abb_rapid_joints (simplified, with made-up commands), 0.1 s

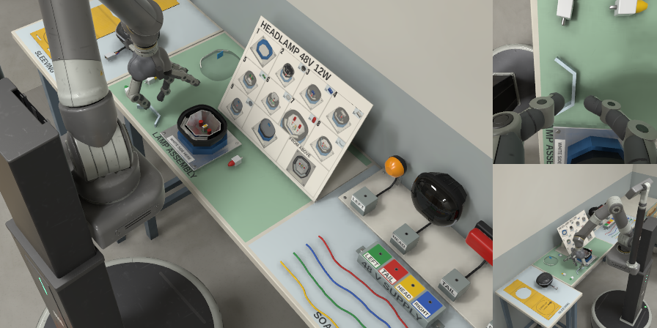R joints -74 22 -36 131 13 38 14, 358 256 61, 1 0 -100, 100 -6 1, 24, tips 0 -25 176, 30 125 157, 0 22 178, -30 124 157. Torso joints 733. Camera -305 -864 1322, 43 47 -77, 75 -66 1
MoveAbsJ [-73.7,21.6,-36.0,131.2,13.2,38.1,13.6], v10, fine, tool0;
g_MoveTo 24.1;
Set_thumb [0.0,-25.4,175.6];
Set_index [30.3,124.8,157.0];
Set_middle [0.0,21.9,177.9];
Set_ring [-30.3,124.5,156.7];
Set_torso [733.0];

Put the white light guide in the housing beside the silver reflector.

MoveAbsJ [-70.9,24.4,-33.0,131.8,17.7,34.4,11.6], v150, fine, tool0;
g_MoveTo 16.7;
Set_thumb [0.0,-21.4,175.6];
Set_index [30.3,124.3,156.7];
Set_middle [0.0,17.0,177.9];
Set_ring [-30.3,124.5,156.6];
